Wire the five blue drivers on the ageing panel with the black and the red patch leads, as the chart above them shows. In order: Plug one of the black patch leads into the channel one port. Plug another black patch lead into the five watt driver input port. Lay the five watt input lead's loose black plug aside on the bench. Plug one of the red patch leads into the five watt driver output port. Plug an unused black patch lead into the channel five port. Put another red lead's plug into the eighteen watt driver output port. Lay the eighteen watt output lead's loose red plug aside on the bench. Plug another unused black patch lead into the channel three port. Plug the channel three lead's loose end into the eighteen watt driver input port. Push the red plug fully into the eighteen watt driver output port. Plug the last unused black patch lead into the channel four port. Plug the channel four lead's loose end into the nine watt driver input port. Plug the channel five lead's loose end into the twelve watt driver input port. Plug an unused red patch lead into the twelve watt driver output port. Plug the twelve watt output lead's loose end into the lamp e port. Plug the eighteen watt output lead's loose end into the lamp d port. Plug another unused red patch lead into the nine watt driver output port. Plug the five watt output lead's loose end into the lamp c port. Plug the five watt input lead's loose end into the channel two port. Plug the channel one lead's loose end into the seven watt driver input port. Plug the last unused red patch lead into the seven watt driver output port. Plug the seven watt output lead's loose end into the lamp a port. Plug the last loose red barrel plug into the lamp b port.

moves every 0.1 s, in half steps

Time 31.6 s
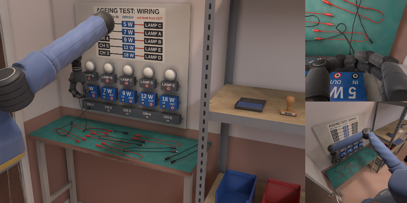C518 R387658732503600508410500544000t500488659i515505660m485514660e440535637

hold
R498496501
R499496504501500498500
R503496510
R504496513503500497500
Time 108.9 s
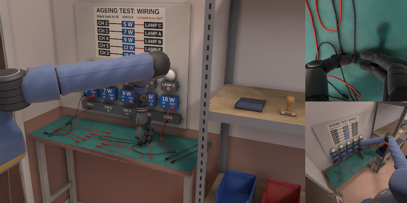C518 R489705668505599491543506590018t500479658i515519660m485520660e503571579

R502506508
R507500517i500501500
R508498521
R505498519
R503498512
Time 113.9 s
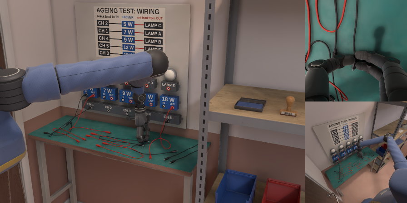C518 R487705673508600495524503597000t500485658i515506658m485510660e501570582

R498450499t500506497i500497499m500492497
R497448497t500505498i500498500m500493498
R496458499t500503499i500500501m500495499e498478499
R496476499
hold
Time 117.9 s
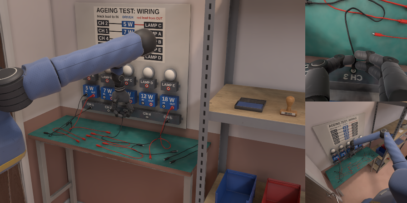C518 R456680705506598516407500536000t500485660i515505660m485508661e489551598

R503496512
R503496512
R506494513t500506497i500499499
R506496513m500493497
R504496513i500498499
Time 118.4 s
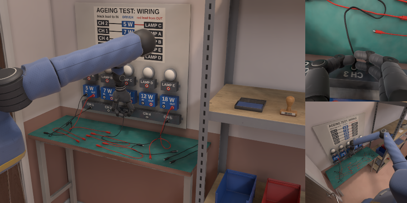C518 R457679708506598517407500536000t500485660i515504659m485509661e488551599

R503496512t500507496m500492496
Ri500498498m500491496
Rt500508495i500497498
hold
Rt500509495
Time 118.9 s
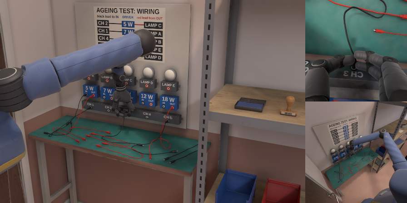C518 R457680708506598517407500536000t500485660i515504659m485509661e488551599

Ri500497498m500490495
hold
Rt500510494i500496498m500489495
hold
R499496504t500506495i500502499m500495496
R499496502t500497499i500512501m500506498
Rt500491499i500518501m500512499
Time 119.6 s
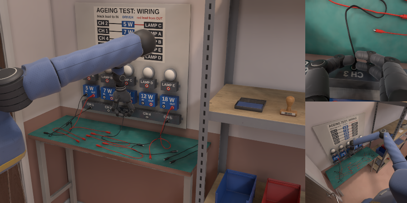C518 R457680708507598517407500536004t500484659i515510659m485511660e488552599

Rt500490500i500517502m500514500
Rt500492500i500510500m500509500
R496492495t500497500i500504500m500504500
R495482491
R493472483500504500500t500501500
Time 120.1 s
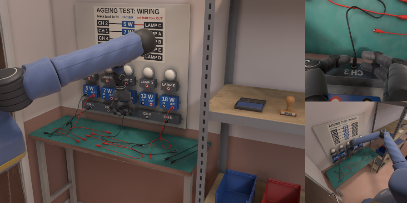C518 R457677707506598517407500537025t500475659i515523660m485522660e488551599

R488470458499520502500
R489476432497538505500e523496462
R511494414496560509500e531506449
R537510404495580510500e541524438
R559522402495590510500e543534434
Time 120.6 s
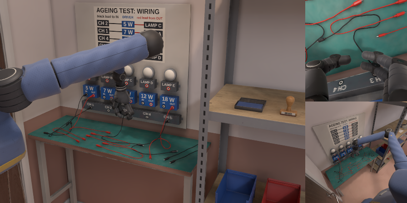C518 R461676686508599511439496579024t500476659i515523660m485522660e496551585

R571530407494592508500e542538434
R576534408493592506500e539540433
R572530411493590504500e534540436
R563524422494588502500e526534447
R549520438496582499500e517524464
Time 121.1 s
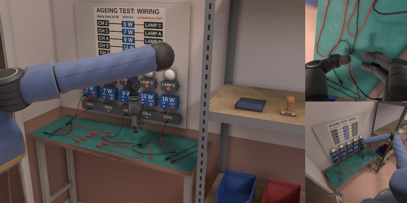C518 R481684662508600500520498598024t500476659i515523660m485522660e506560567

R529512463496560499500
R510502485498538499500
R501498496498518499500
hold
hold
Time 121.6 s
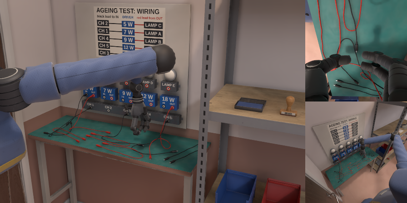C518 R484686659507600496544500590024t500476659i515523660m485522660e507562564

hold
R488508503t500501500i500499500m500499500
R476524511499498498500t500504498i500497499m500497499
R462546519499494498500t500502500i500499500m500499500
R453560524502494499500t500504498i500496499m500496499e486532548
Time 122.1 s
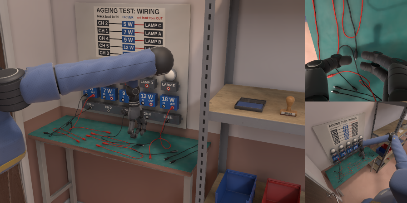C518 R478694662508600496542500591020t500479658i515521659m485521659e506565570

R458562520502494499500t500500501i500499500m500499500e487528541
R471554515t500503499i500497499m500497499
R485542504t500498501i500501501m500501501
R498522499
R507510494
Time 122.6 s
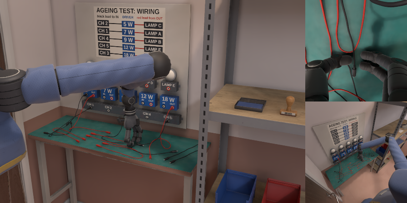C518 R474706665508600497540500592018t500478658i515519659m485520660e503571577

R516502491
R523500487
R527500486i500502502
R523500487
R516500491t500500501
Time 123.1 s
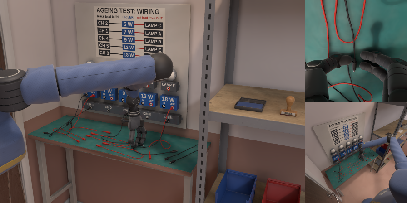C518 R480706662508600497540499592019t500478658i515519659m485520660e505572572

R509500493i500503503
hold
Rt500499501
Ri500504503
hold
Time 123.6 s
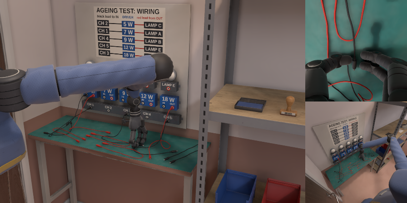C518 R480706662508600497540499592018t500479658i515519659m485520660e506572571

hold
Ri500504504
hold
Rt500498501i500505504
R501504496498500499500
R501506496
R500508494
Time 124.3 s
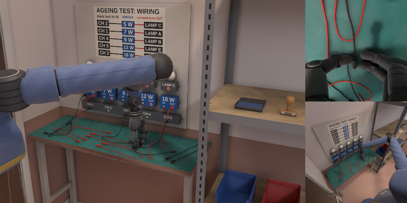C518 R480706662508600497540499592019t500478659i515520659m485520660e506572572

Rt500505500i500498502m500495500
R500508494i500496501
Rm500495500
Rt500503500i500496501m500495500
Ri500497502m500495500
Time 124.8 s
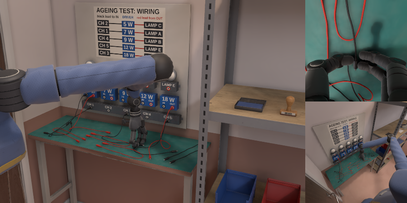C518 R481706661508600497540499592010t500483658i515516658m485515660e506572572

Rt500503501i500497502m500498500
Rt500498501i500497502m500501500
Ri500497502
Ri500497502
Ri500497502
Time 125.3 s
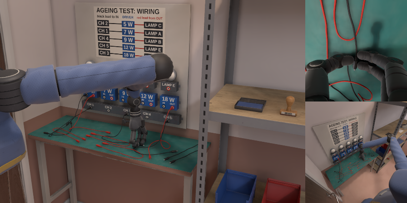C518 R481706662508600497540499592007t500483658i515511658m485514660e506572572

Rt500498501i500497502
Ri500497502
Ri500497502
Ri500497502
Ri500497502
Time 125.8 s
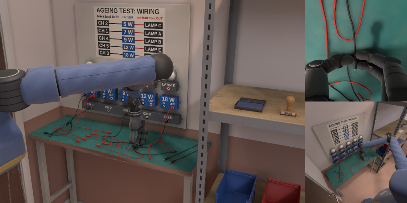C518 R481706662508600497540499592006t500482658i515508658m485514660e506572572

Ri500497502
Ri500497502
Rt500503500i500500501m500497499
Rt500507497i500497499m500493497
Rt500512495i500494497m500490495
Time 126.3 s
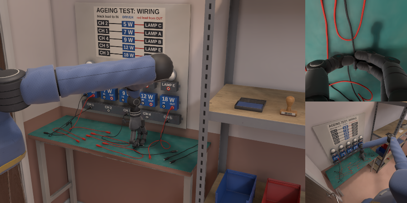C518 R481706661508600497540499592002t500484657i515506658m485513660e506572572

R498504494t500511495i500493497m500490495
R496494495t500510495i500493497
R496478495t500510495i500492497m500490495e497488505
R498456499e498476501
R498446499t500507497i500494498m500492497
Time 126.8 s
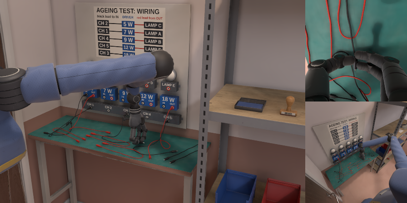C518 R481700661509600497540500592001t500486658i515505659m485512660e506569571

R497456497
R498472499498500501500t500508496
R498486501i500494497m500492496
R498494501
hold
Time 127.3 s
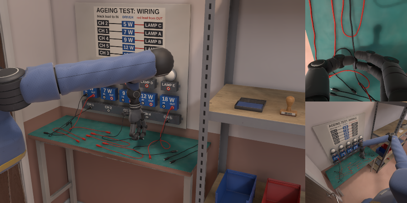C518 R481696661508600496540501592000t500485658i515505660m485512660e506566570

hold
hold
hold
hold
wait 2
R498478499500496500500
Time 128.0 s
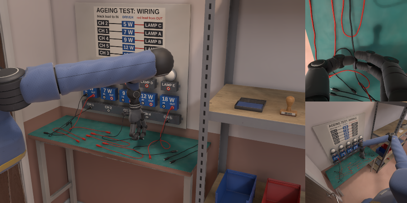C518 R481696661508600496540501592000t500485658i515505659m485512660e506566570

R498454499500490500500
R498422501499472498500e498456486
R502394499498450499500e495438483
R515380502494432500500t500509495i500493497m500491496
R531382506493420498500t500510494i500492496m500490495
